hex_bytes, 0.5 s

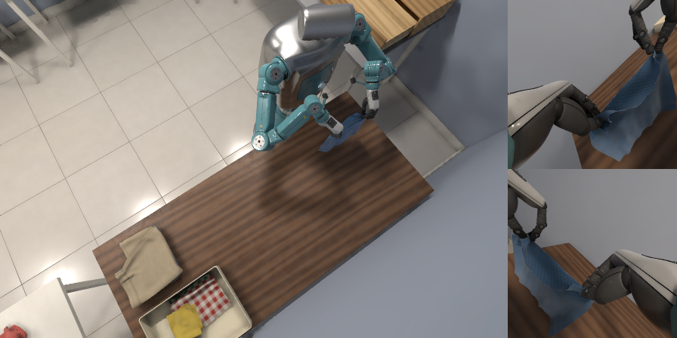R 386 1196 540, 25 97 1, 73 -18 -65, 0, tips 15 36 125, 21 48 125, 6 48 125. L 544 1219 648, -8 97 -22, -33 18 93, 0, tips 16 -39 123, 21 -54 125, 5 -53 124. Base. Camera 1487, 0 96 29, 100 0 0

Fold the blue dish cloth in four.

76C81AA568077FB810FFF80080080080080080080080080077A804AD37FA7F17F3FFF800800800800800800800800800800800800
